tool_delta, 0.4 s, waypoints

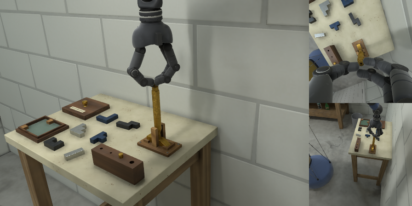R -18 301 821, 0 100 1, 92 0 40, 0, tips 0 -14 159, 15 15 161, -15 1 155. Camera 509, -3 40 92, 100 7 0

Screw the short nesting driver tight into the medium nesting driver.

R502496502500500558499t500513492i500485493m500499500
